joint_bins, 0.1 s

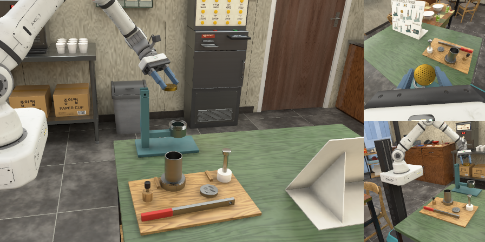R joints -43 44 92 -58 68 -49, 595 264 1069, 47 -63 -62, -80 -60 0, 56. Torso joints 613. Base. Camera 355 -923 1465, 22 88 -41, 97 -23 3

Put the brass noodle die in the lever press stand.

126 138 118 131 130 129 106 128 128 128 128
